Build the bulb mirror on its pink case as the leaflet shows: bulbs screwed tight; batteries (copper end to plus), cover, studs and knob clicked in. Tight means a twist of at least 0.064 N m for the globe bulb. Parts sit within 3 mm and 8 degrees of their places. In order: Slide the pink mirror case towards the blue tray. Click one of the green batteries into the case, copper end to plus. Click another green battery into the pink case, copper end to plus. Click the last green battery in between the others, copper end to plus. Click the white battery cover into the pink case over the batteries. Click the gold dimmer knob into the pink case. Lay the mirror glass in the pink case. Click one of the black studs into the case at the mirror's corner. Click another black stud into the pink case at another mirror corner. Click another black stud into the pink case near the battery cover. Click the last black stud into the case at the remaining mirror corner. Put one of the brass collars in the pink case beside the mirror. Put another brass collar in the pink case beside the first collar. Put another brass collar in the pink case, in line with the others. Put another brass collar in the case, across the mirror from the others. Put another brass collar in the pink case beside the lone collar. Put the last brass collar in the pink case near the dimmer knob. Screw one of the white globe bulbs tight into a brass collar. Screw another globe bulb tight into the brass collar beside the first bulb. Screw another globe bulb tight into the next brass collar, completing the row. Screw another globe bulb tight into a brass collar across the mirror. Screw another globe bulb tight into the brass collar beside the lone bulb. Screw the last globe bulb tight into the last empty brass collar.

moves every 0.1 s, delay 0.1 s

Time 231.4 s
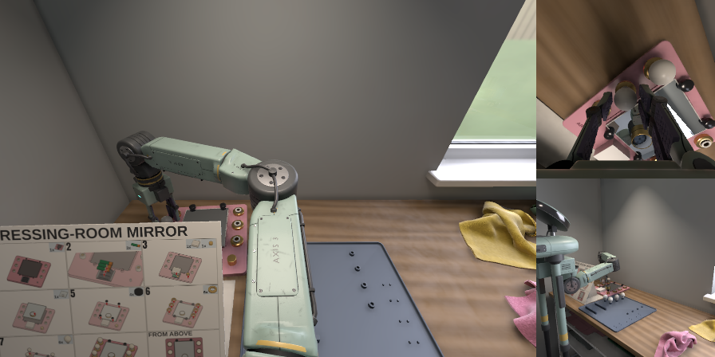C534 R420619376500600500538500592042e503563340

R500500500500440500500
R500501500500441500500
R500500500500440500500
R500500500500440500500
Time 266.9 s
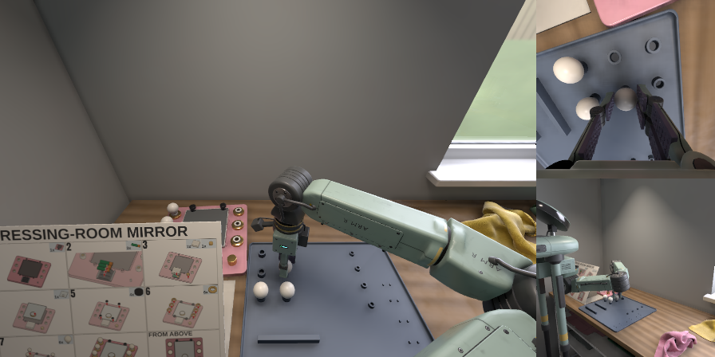C534 R512623339500600500527500596034e583566285

R500489500500497500500
R499477502500492500500
R494468510500479500500
R488466519500465500500
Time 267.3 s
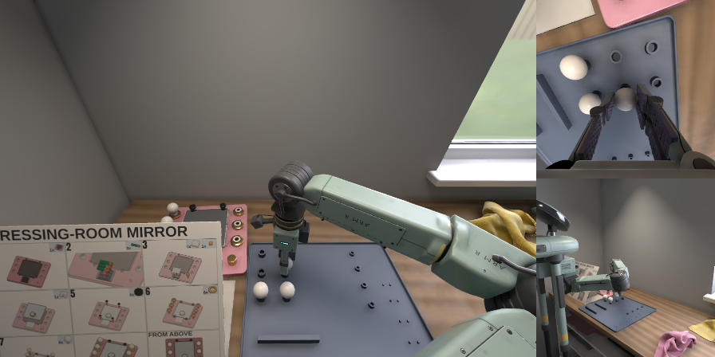C534 R512618340500600500522500598034e583564285

R483473526500457500500
R480483529500455500500e480488531
R477491534500454500500e477488533
R475495539501454500500
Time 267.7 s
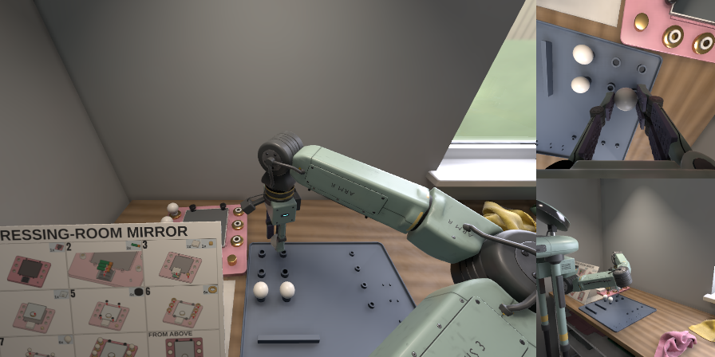C534 R504606351500600499459501591034e574559299

R471498544501453500500
R469500546501453500500e465499540
R469500547501454500500e463492535
R469500548501453500500
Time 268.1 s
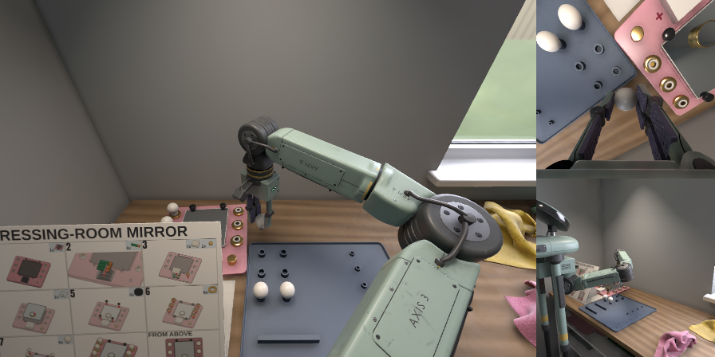C534 R494605366500600499416501554034e564560312

R472502543501455500500
R474505540501455500500
R477507535502459501500
R479509531501463501500
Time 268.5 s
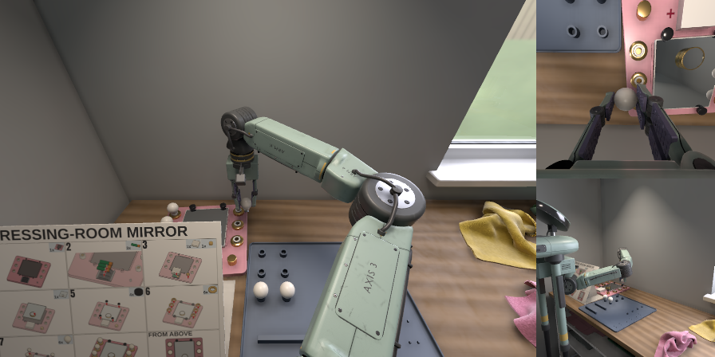C534 R480606386500600499401500483034e544562328

R484515525501478500500
R489520519
R494515511501499500500
R498506504
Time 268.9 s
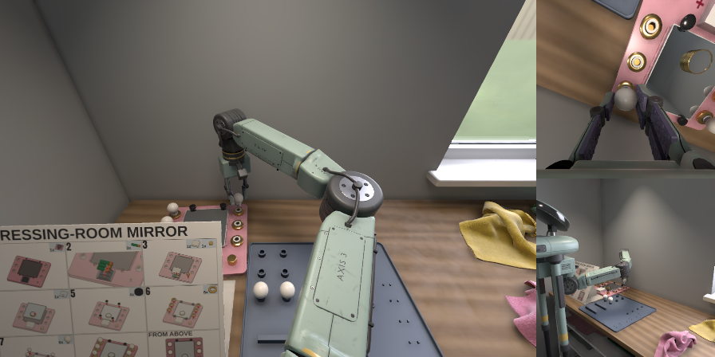C534 R474612396500600499409500458034e536565332

R500501501501500500500
hold
hold
hold
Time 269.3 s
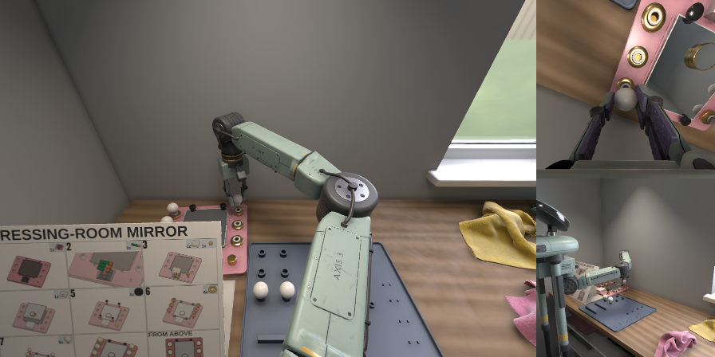C534 R474613396500600500410500457034e536566332

R501505500500492500500
R501509500500485500500
R500510500500488500500
R500507500
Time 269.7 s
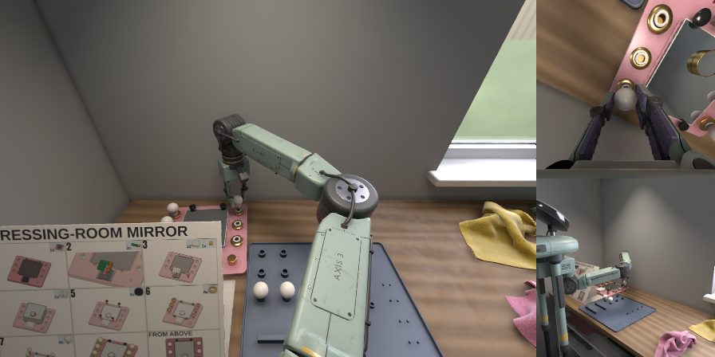C534 R474615396500600500414500448034e537567333

R500506500
R500506500500504500500
R500504500500524500500
R500502500500546500500
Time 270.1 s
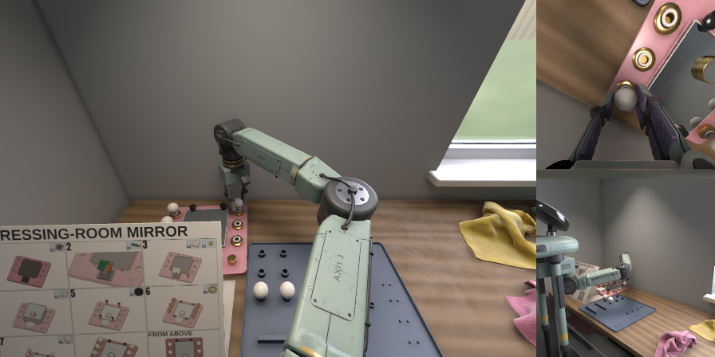C534 R474618396500600500415500447034e537568333

R500502500500558500500
R500502500500561500500
R500502500500563500500
R500502500500563500500
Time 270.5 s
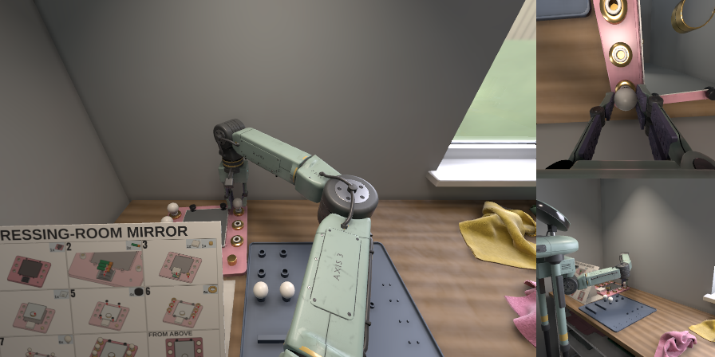C534 R474618396500600500404500528034e537566332

R500502500500562500500
R500502500500562500500
R500502500500562500500
R500502500500562500500
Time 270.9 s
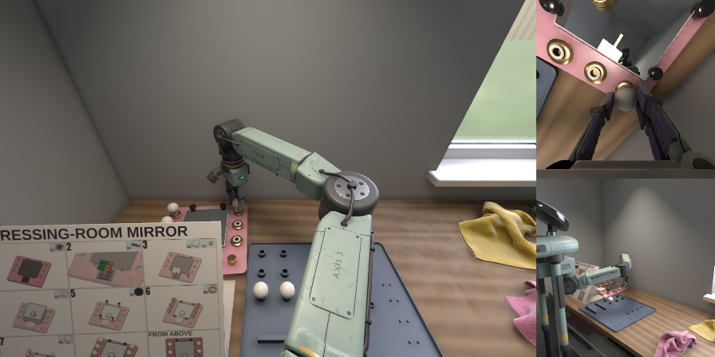C534 R474618396500600500461500592034e537564332

R500502500500561500500
R500502500500561500500
R500502500500562500500
R500502500500563500500
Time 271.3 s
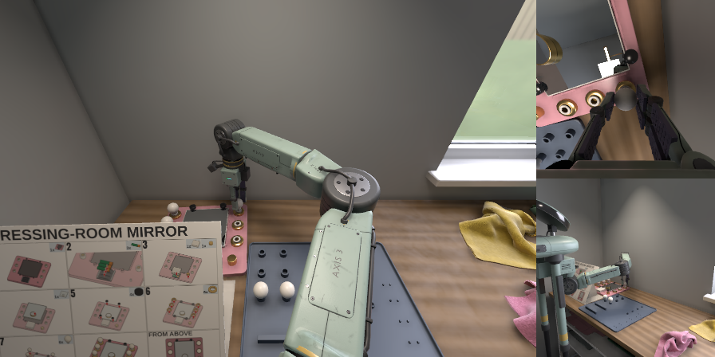C534 R474618396500600500534500594034e537562332

R500502500500563500500
R500502500500561500500
R500502500500562500500
R500502501500562500500
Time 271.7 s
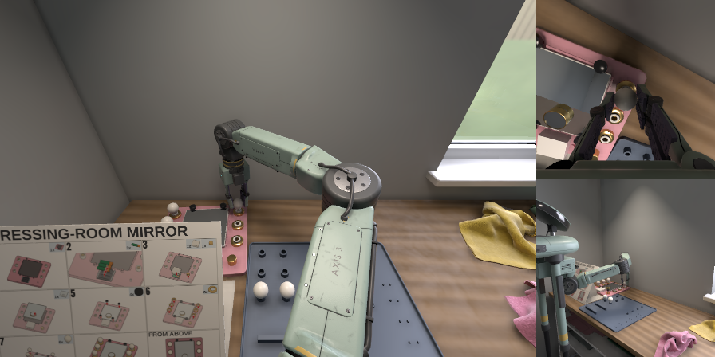C534 R474618396500600500597500523034e536558331

R500502501500562500500e498496500
R500502500500562500500
R500502500500562500500
R500502500500562500500
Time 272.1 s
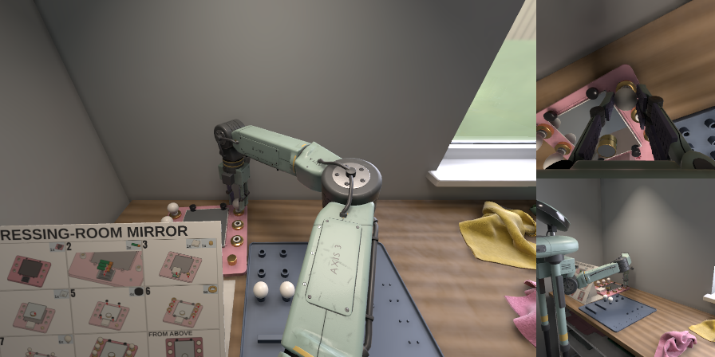C534 R474618396500600500580500440034e536555330

R500502500500563500500
R500502500500562500500
R500502500500561500500
R500502500500558500500
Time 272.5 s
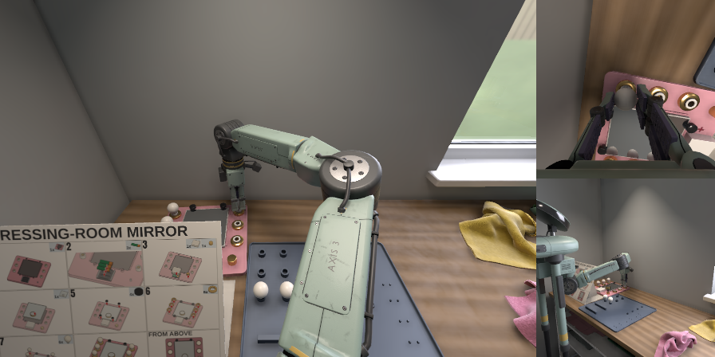C534 R474618396500600500516500401034e535552330

R501502500500537500500
R500502500500515500500
hold
hold
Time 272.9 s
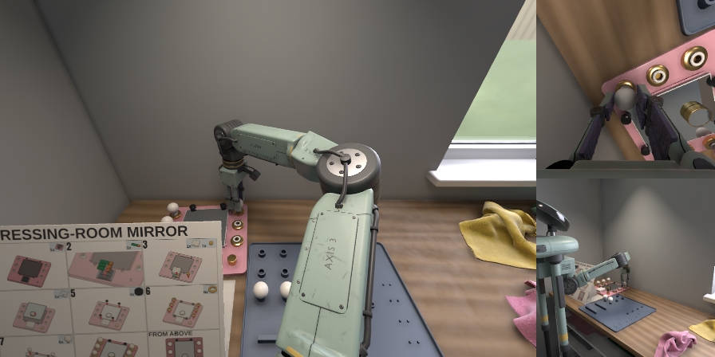C534 R474618396500600500462500408034e534549329

R500500500
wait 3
R500500500500500500510
R500500500500500500508
hold
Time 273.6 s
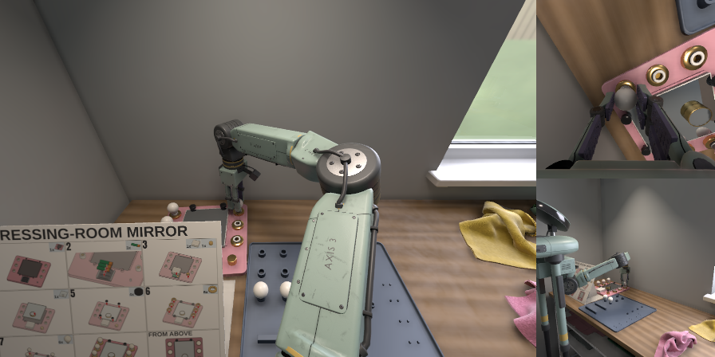C534 R474618396500600500462500408036e534549329

hold
R500500500500498500500
R500500500500481500500
R500500500500460500500
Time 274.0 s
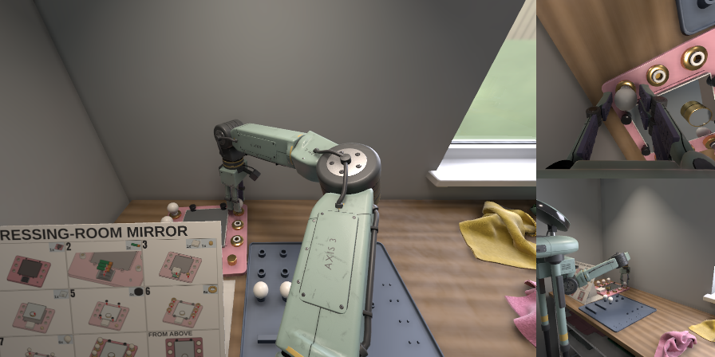C534 R474618396500600500465500406042e534549329

R500500500500447500500
R500500500500443500500
R500500500500442500500
R500500501500442500500
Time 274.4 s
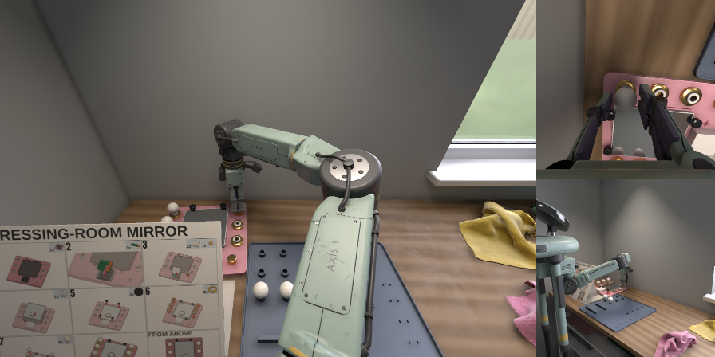C534 R474618396500600500528500404042e535552330

R501500500500443500500
R500501500500443500500
R500501500500443500500
R500500500500443500500
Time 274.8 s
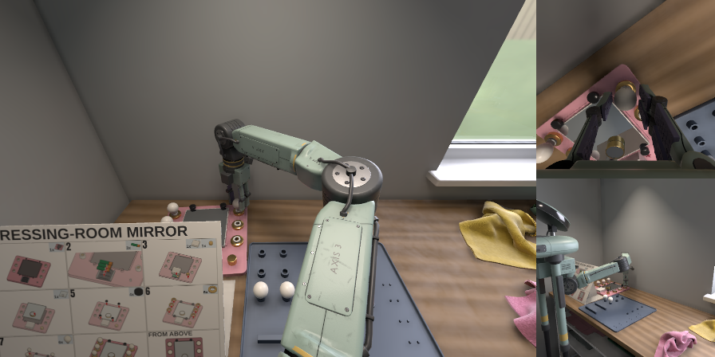C534 R474618396500600500590500456042e536556330

R500500500500443500500
R500500500500443500500
R499500500500442500500
R500500500500443500500
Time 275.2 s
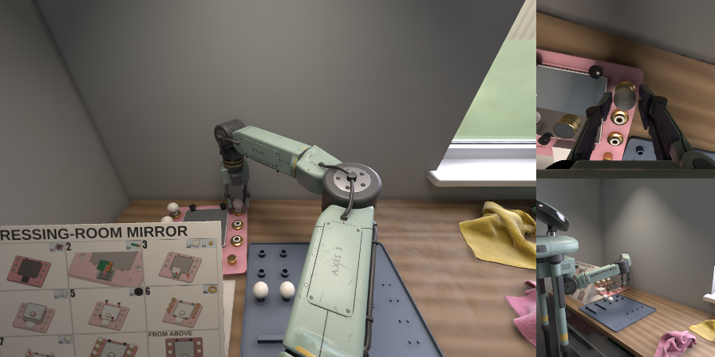C534 R474618396500600500589500546042e537560331

R500500500500443500500
R500500500500442500500
R500500500500442500500
R500500500500443500500
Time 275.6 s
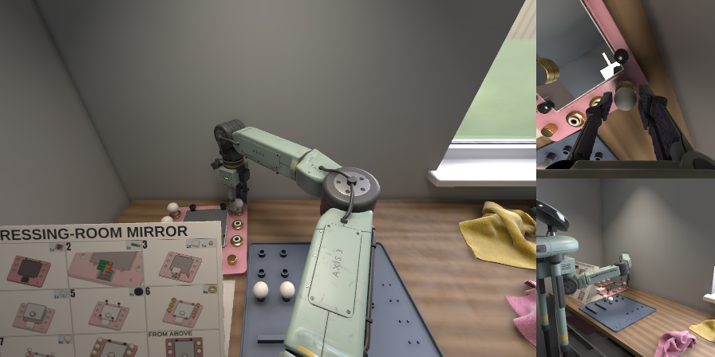C534 R474618396500600500537500593042e537562332

R500500500500443500500
R500501500500443500500
R500500500500443500500
R500500500500445500489
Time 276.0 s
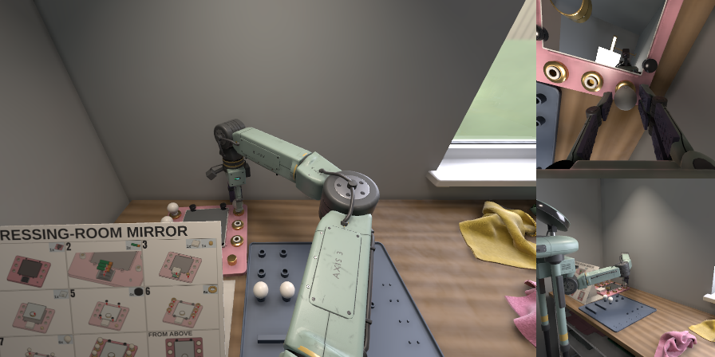C534 R474618396500600500449500586042e537565332

R500500500500460500500
R500501500500482500500
R500500500
R500500500500501500500
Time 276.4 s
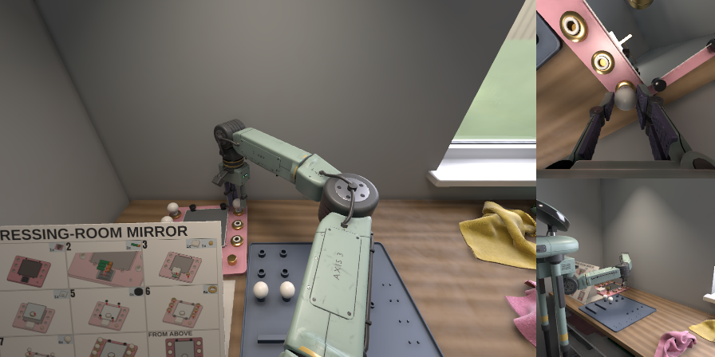C534 R474618396500600500416500554035e537566332

R500500500500519500500
R500500500500541500495
R500500500500554500500
R500500500500558500500
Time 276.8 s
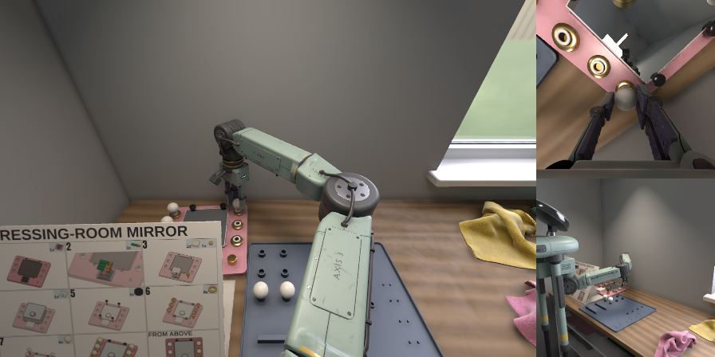C534 R474618396500600500433500574034e537565332

R500500500500558500500
R500500500500558500500
R500500500500558500500
R500500500500557500500
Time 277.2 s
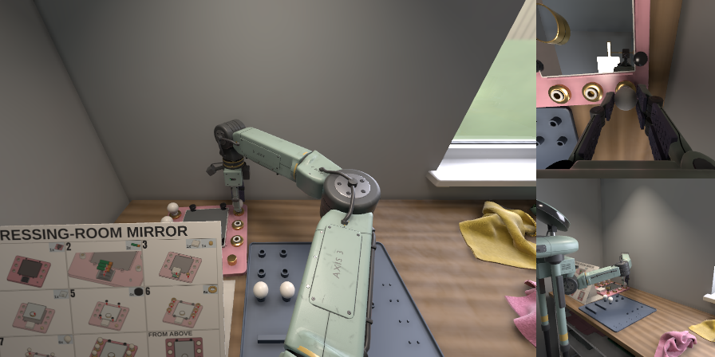C534 R474618396500600500509500600034e537563332

R500500501500558500500
R500500501500558500500e499497500
R500500501500558500500
R500500501500557500500
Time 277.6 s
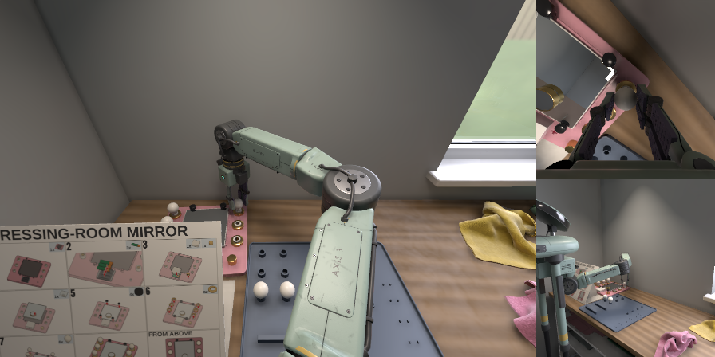C534 R474618396500600500580500561034e537561331

R500500501500558500500
R500500501500558500500
R501500501500557500500
R501500501500557500500
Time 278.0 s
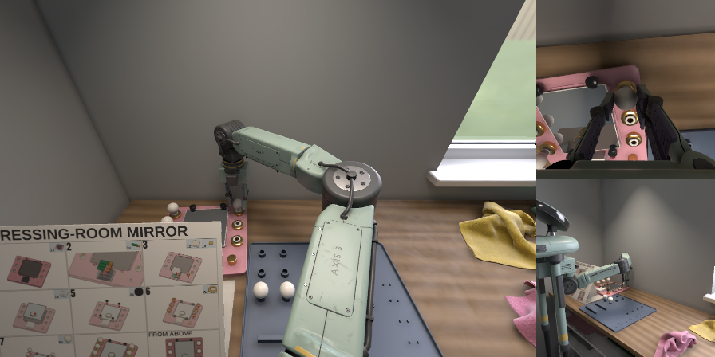C534 R474618396500600500598500483034e536558331

R501500501500558500500
R501500500500557500500
R501500500500558500500
R501500500500557500500
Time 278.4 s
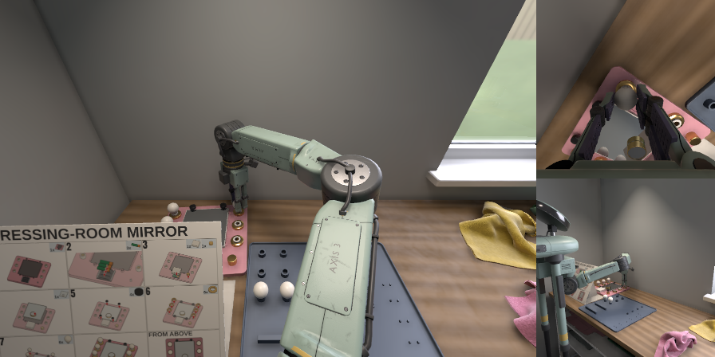C534 R474618396500600500546500411034e535553330

R501500500500558500500
R501500500500555500510
R501500500500538500508
R500500500500517500500
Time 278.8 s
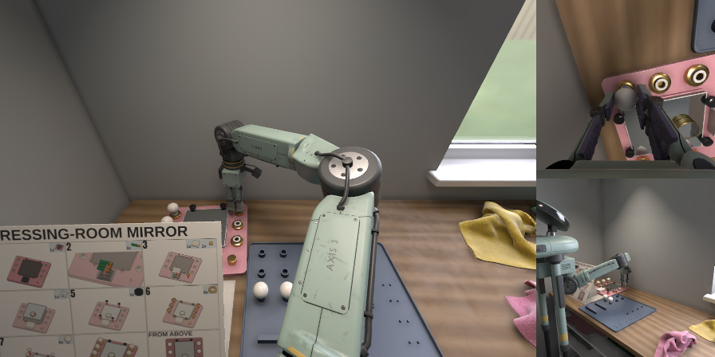C534 R474619396500600500468500405039e534549329

hold
R499500500500498500500
R500500500500481500500
R500500500500459500500
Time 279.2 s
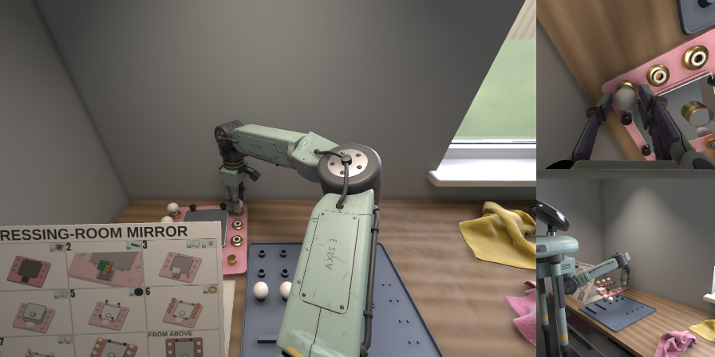C534 R474619396500600501465500406042e534550329

R500500500500447500500
R500500500500442500500
R500500500500442499500
R500500500500443500500
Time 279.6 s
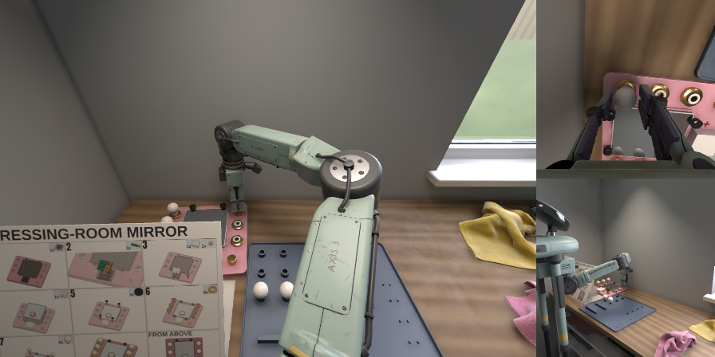C534 R474618396499600500529500404042e535553330

R500501500500443500500
R501501500500443500500
R500500500500442500500
R500500500500442500500
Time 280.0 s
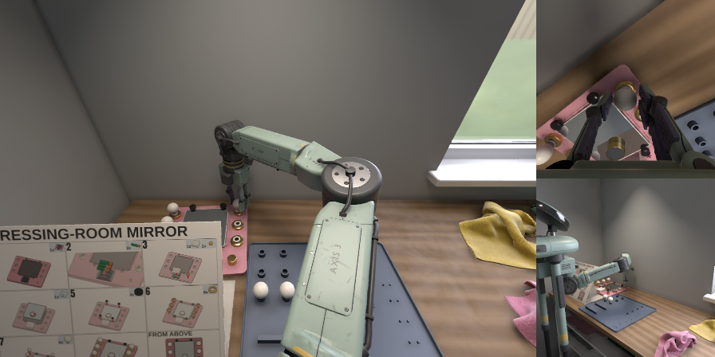C534 R474619396500600500589500455042e536557331

R500500500500443500500
R500500500500443500500
R500500500500443500500
R500500500500442500500
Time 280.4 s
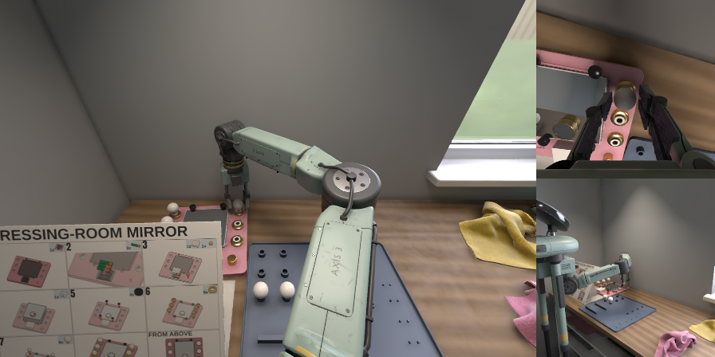C534 R474618396500600500590500545042e537560331

R500500500500442500500
R499500500500443500500
R500500500500443500500
R500500500500443500500
